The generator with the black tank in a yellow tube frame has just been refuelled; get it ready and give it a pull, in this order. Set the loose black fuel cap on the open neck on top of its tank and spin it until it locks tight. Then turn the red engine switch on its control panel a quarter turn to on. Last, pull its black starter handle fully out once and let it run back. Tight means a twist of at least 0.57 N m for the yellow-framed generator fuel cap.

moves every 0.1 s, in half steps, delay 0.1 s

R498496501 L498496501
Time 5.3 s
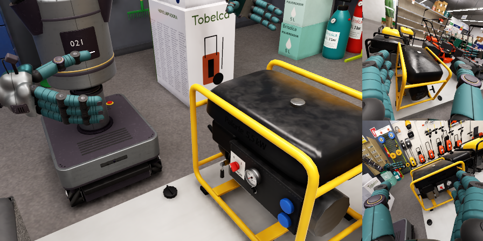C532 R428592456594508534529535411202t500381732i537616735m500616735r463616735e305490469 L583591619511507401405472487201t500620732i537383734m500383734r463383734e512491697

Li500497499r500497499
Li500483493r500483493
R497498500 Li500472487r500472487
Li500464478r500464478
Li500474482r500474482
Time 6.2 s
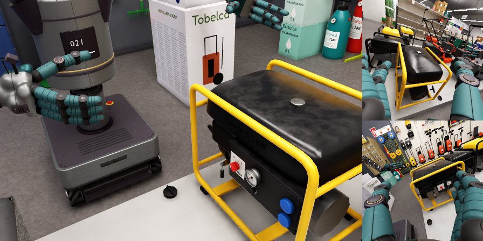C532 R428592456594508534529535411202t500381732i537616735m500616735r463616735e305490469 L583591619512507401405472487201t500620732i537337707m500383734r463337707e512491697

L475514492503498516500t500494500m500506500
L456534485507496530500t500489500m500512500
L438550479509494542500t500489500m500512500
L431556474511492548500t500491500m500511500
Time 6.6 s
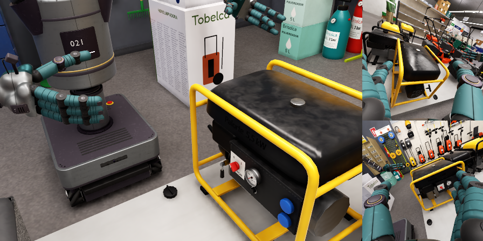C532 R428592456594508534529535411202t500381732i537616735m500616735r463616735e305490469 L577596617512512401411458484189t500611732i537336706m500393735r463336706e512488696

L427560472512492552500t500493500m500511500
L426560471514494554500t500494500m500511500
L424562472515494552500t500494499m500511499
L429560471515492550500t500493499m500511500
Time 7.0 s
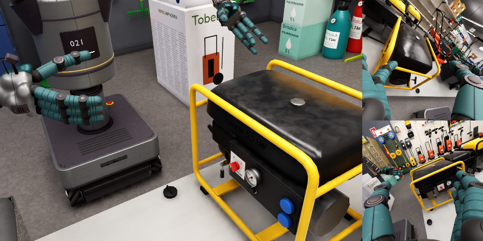C532 R428592456594508534529535411202t500381732i537616735m500616735r463616735e305490469 L562610611512523403435429475166t500602733i537336706m500407735r463336706e514485692

L429556471517492548500t500492499m500512500
L429554471518490550500t500491500m500513500
L432552471518490550500t500491500m500512500
L433552473520488549500t500491500m500512500
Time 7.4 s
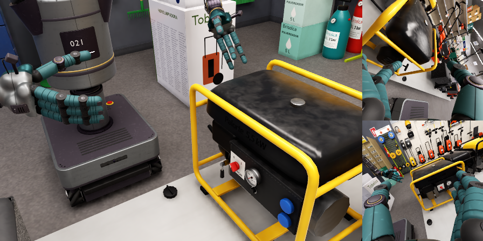C532 R428592456594508534529535411202t500381732i537616735m500616735r463616735e305490469 L547623605509537407467413462141t500592732i537336706m500423734r463336706e517482686

L436550473521488547500t500491500m500512500
L434546474524488548500t500490500m500512500
L437544474524486548500t500489500m500505500
L439544473524486545500t500489500m500505500
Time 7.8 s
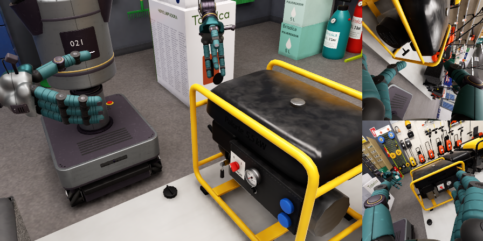C532 R428592456594508534529535411202t500381732i537616735m500616735r463616735e305490469 L534635599503551414504414449116t500582732i537336706m500437734r463336706e520480677

L440544475526484544500t500489500m500504500
L440542472527484545500t500490500m500504500
L443542472527482545500t500489500
L443542469527482542500t500498500i500500501m500504500r500500501
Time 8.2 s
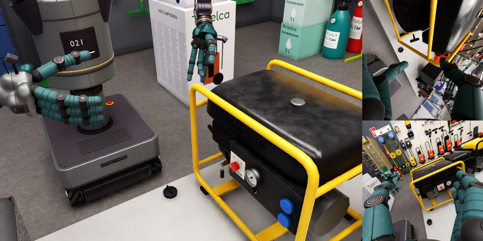C532 R428592456594508534529535411202t500381732i537616735m500616735r463616735e305490469 L521645594494564423538430440099t500569732i537336706m500441734r463336706e524479665

L440544469529480541500t500490499i500506505m500518497r500506505
L441544466529480541500t500496500i500500501m500500501r500500501
L442546465531478540500t500495500m500495501
L442546462529478538500m500491501
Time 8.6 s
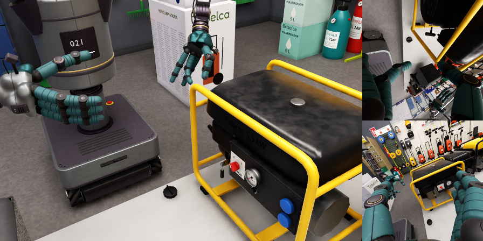C532 R428592456594508534529535411202t500381732i537616735m500616735r463616735e305490469 L509656588484573434566459438085t500562732i537338708m500448734r463338708e528482650

L441548458531476537500t500499500
L439552455531474537500
L436556449531472534500
L432560447528470531500
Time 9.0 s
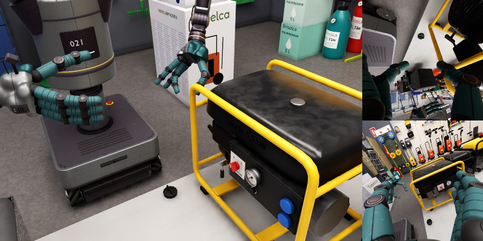C532 R428592456594508534529535411202t500381732i537616735m500616735r463616735e305490469 L498666580475579444583488446090t500561732i537336707m500443735r463336707e530487637

L430564441526468528500
L430566438524466522500
L433566436518466516500
L435566437513468510500
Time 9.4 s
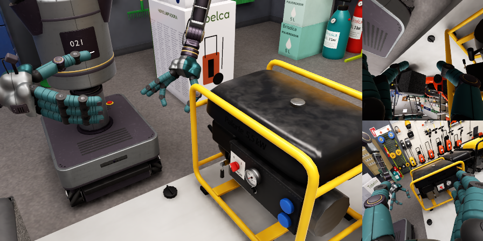C532 R428592456594508534529535411202t500381732i537616735m500616735r463616735e305490469 L482682567469582452594518471090t500561732i537336707m500442735r463336707e531505622

L439566439508470504500e487586428
L442564439503472497500e477582397
L447568440499474493500e466590388
R498496501 L450576440497476487500
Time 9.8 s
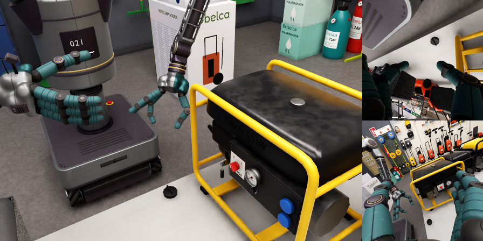C532 R428592456594508534529535411202t500381732i537616735m500616735r463616735e305490469 L469696553476583450597524493090t500561732i537336707m500442735r463336707e528523607

L456584441494480484500
L464588441495484481500
L478592443496490480500
L492596444500496479500
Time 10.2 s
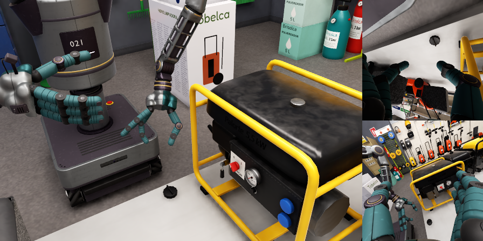C532 R427592456594508534529535411202t500381732i537616735m500616735r463616735e305490469 L462712542488582445599517504090t500561732i537336707m500442735r463336707e520541594

L510594450509502480500
L525586455517506483500
L536572462525510487500
L538558468532512492500
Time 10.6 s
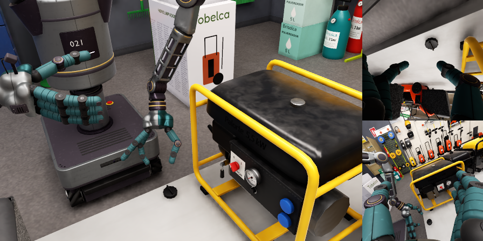C532 R427592456594508534529535411202t500381732i537616735m500616735r463616735e305489469 L463735530499586449600503503090t500561732i537336707m500442735r463336707e504557575

L537542472532512494500e433476392
L533530477530510496500e425474391
L523514486520506496500e436484418
L510502494510502497500e459490451
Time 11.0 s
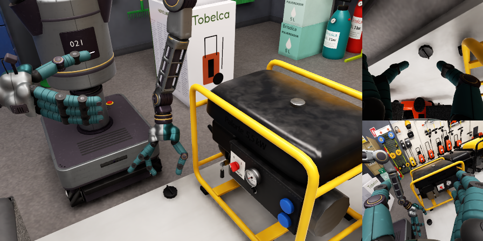C532 R427592456594508534529535411202t500381732i537616735m500616735r463616735e305489469 L470745526497594467600501495090t500561732i537336707m500442735r463336707e493554559

hold
hold
L501496502
hold
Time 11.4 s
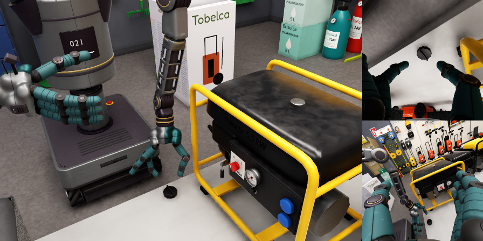C532 R427592456594508534529535411202t500381732i537616735m500616735r463616735e305490469 L471745526498595469600500494090t500561732i537336707m500442735r463336707e491553556

L501496502
L501494502
L501494502
hold
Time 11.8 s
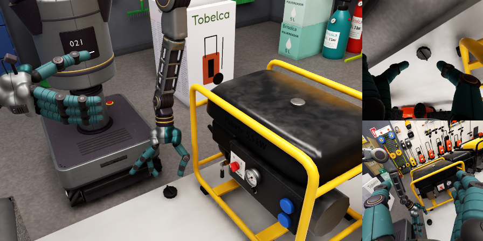C532 R427592456594508534529535411202t500381732i537616735m500616735r463616735e305490469 L471745526498595469600500495090t500561732i537336707m500442735r463336707e491552556

hold
L501526492e476530494
L500556482e454554489
L498570478e445570494
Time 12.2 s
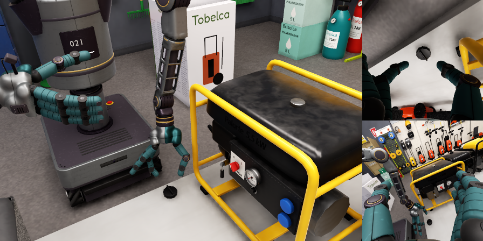C532 R427592456594508534529535411202t500381732i537616735m500616735r463616735e305490469 L471746525498595469600500495090t500561732i537336707m500442735r463336707e490554555

L500562482e454566504
L500554484
L500548487
L500538487
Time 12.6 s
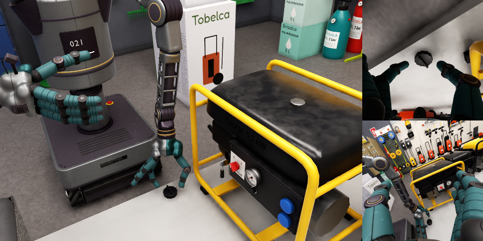C532 R427592456594508534529535411202t500381732i537616735m500616735r463616735e305489469 L471762521498595469600501494090t500561732i537336707m500442735r463336707e481570558

L499530490
L501516494
hold
L500502500
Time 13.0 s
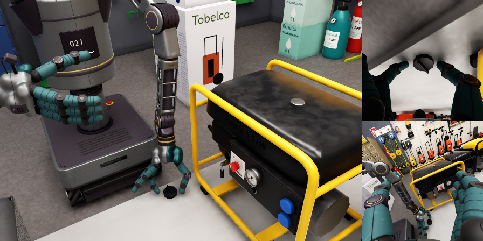C532 R427592456594508534529535411202t500381732i537616735m500616735r463616735e305490469 L471767519498595469600500495090t500561732i537336707m500442734r463336707e479574560

hold
Lt500497500m500502500
L501500502t500492500m500508500
Lt500488500m500512500
L501500502t500488500
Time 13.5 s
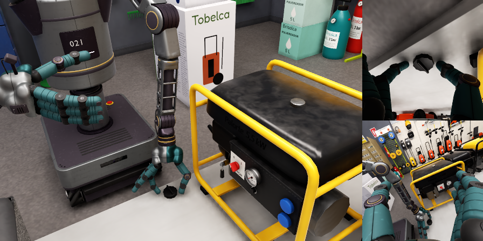C532 R427592456594508534529535411202t500381732i537616735m500616735r463616735e305490469 L472767519498595469600500495079t500555732i537336707m500447734r463336707e479574560

Lt500488500m500511500
Lt500495499i500501501m500506499r500501501
Lt500486497i500508507m500522495r500508507
Lt500476493i500510508m500537488r500510508
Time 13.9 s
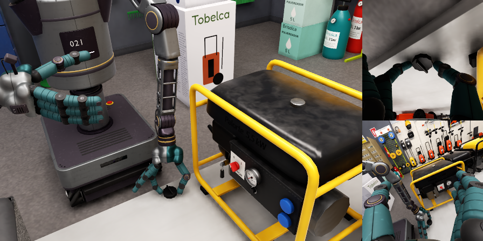C532 R427592456594508534529535411202t500381732i537616735m500616735r463616735e305490469 L472767519499595469600500495066t500549732i537338709m500454734r463338709e478574560

Lt500473492i500510508m500541486r500510508
Lt500471492i500510508m500542487r500510508
Li500510507m500542487r500510507
Li500511507r500511507
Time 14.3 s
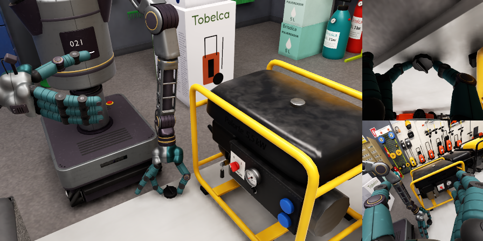C532 R427592456594508534529535411202t500381732i537616735m500616735r463616735e305490469 L472767519499595469600499495064t500548731i537352719m500455733r463352719e478574560

Li500511507r500511507
L497494503i500511506r500511506
L498476504i500511506r500511506
L500452503i500511505m500542486r500510505
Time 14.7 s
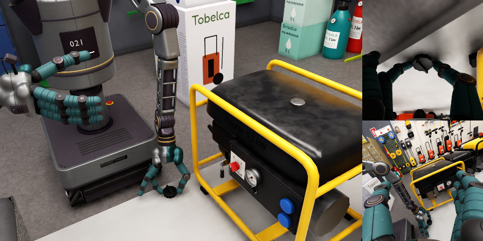C532 R427592456594508534529535411202t500381732i537616735m500616735r463616735e305490469 L471766519499595469600500495064t500548731i537366727m500455734r463366727e479573559

L504424499503498500500i500510505r500510505e509426448
L503406497506496501500e495406429
L506406492512496495500
L505416488518498493500e440408409
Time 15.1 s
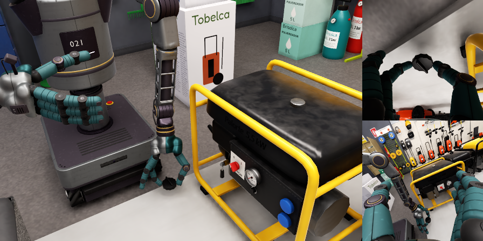C532 R427592456594507534529535411202t500381732i537616735m500616735r463616735e305490469 L472749519501596472600498497064t500548731i537375732m500455734r463375732e478554545

L505424481520500493500e416416409
L508424478524502491500e396420410
L509422474528504487500e383424416
L510420471531506484500e383428428
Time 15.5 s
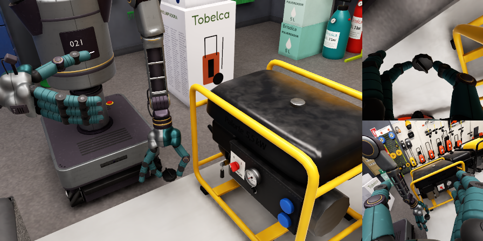C532 R427592456594507534529535411202t500381732i537616735m500616735r463616735e305490469 L474734516506599486600493495064t500548731i537376732m500455734r463375732e461537528

L513408466534508482500
L513396463539510481500
L515388456537512479500e432426468
L518388456537514479500e459436482
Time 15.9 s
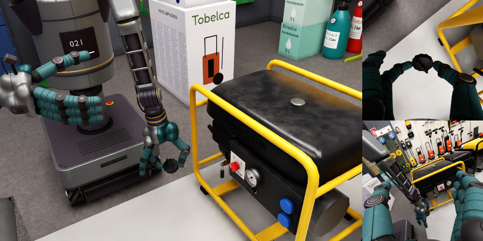C532 R427592456594507534529535411202t500381732i537616735m500616735r463616735e305490469 L476715509516598508598485485064t500548731i537376732m500455734r463376732e443520518

L527386457533514477500e468446487
L525384455530514480500e474452491
L523390462526514484500e476456494
L522390464521512488500e476450496
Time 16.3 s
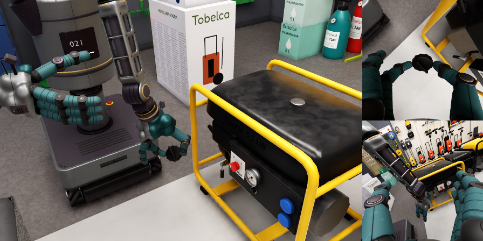C532 R427592456594508534529535411202t500381732i537616735m500616735r463616735e305490469 L481695502529593524593478472064t500548731i537376732m500455734r463376732e438510516

L523386465512512490500
L526386468505510493500
L526386475497508497500
L529384478488506502500
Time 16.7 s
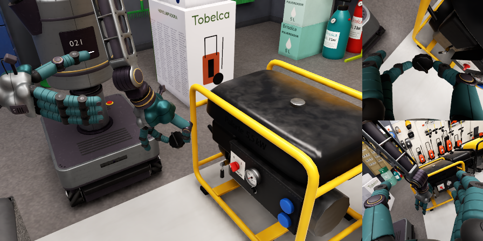C532 R427592456594507534529535411202t500381732i537616735m500616735r463616735e305490469 L486669495537589526589475462064t500548731i537376732m500455734r463376732e435490516

L528382484477502506500e517374530
L528386493466498510500e525368542
L524392501459494513500e534370553
L522398508456490516500
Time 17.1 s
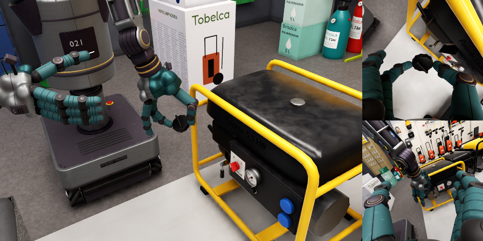C532 R427592456594507534530535411202t500381732i537616735m500616735r463616735e305490469 L491647491531595504591471469064t500548731i537376732m500455734r463376732e438462525

L523408512454484517500
L524418514454482517500
L530422514454480517500
L538424515454480517500
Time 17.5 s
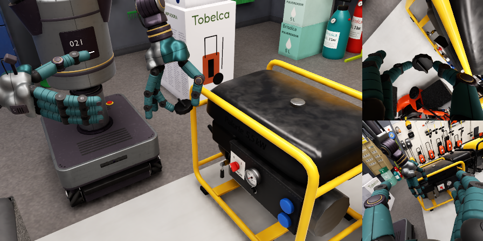C532 R427592456594507534530535411202t500381732i537616735m500616735r463616735e305490469 L495631492523595477596474487064t500548731i537376732m500455734r463376732e442446534

L556426514456476516500
L576432510456474516500
L593444506462472516500
L608456504466472518500
